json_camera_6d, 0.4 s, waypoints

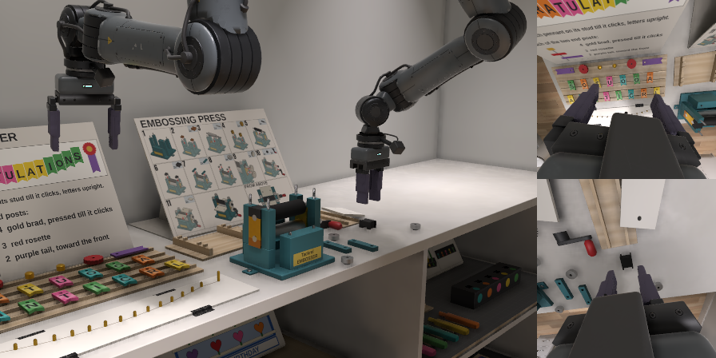R 242 43 1488, -1 98 19, 71 -13 69, 39. L -337 -67 1129, -8 96 27, 88 -6 46, 94. Base. Camera 413, 1 -98 -20
{"right": {"position": [0.242, 0.043, 1.488], "rotation": [-0.705, -0.140, 0.695, 0.709, -0.127, 0.694], "gripper": 0.039}, "left": {"position": [-0.337, -0.067, 1.129], "rotation": [-0.460, -0.274, 0.845, 0.885, -0.057, 0.463], "gripper": 0.094}, "base": [0.000, 0.000, 0.000]}

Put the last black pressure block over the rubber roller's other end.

{"right": {"position": [0.243, 0.094, 1.497], "rotation": [-0.705, -0.144, 0.694, 0.709, -0.140, 0.691], "gripper": 0.039}, "left": {"position": [-0.338, -0.067, 1.129], "rotation": [-0.460, -0.274, 0.845, 0.885, -0.057, 0.463], "gripper": 0.094}, "base": [0.000, 0.000, 0.000]}
